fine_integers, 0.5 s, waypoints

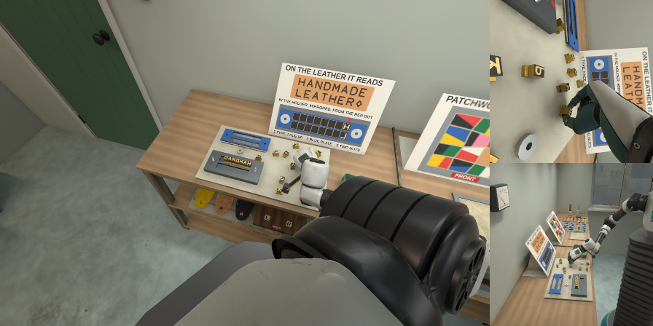R 265 -534 35, -13 -52 -85, 97 -25 0, 5, tips 15 32 124, 16 59 125, 6 44 71, -10 40 63, -21 39 56. Base. Head -38 55. Camera 46 -51 739, 45 -36 -82, -62 -78 0
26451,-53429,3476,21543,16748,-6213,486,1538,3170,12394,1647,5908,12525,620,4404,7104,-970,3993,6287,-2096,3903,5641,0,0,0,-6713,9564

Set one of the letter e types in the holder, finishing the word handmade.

26976,-52970,7379,21065,17324,-6078,0,1684,4711,11902,1871,4341,11958,625,4417,6608,-959,4041,5759,-2060,3949,5229,0,1,2,-6713,9564
